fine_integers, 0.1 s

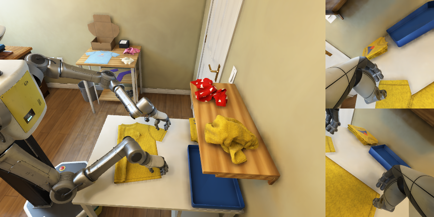R 727 -200 829, 0 -1 -100, 100 7 0, 31, tips 15 27 134, 25 74 136, 7 74 135, -11 75 132. L 781 97 833, 0 0 -100, -100 -6 0, 32, tips 15 -27 134, 25 -74 135, 6 -75 135, -11 -75 131. Base. Camera 684 -688 1697, 9 75 -65, 100 -9 4
72706,-19964,82857,21332,22982,-34,3147,1462,2680,13446,2451,7446,13574,652,7447,13548,-1129,7517,13155,78133,9706,83350,-22903,21485,-27,3184,1464,-2661,13402,2516,-7435,13520,642,-7496,13509,-1116,-7546,13135,0,0,0

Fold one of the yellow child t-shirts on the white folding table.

72708,-19970,82346,21332,22977,-34,3167,1435,2739,13449,2449,7367,13577,648,7385,13547,-1126,7473,13153,78253,9792,82637,-22904,21480,-29,3207,1424,-2647,13400,2512,-7463,13488,640,-7501,13506,-1114,-7550,13132,11,3,-2
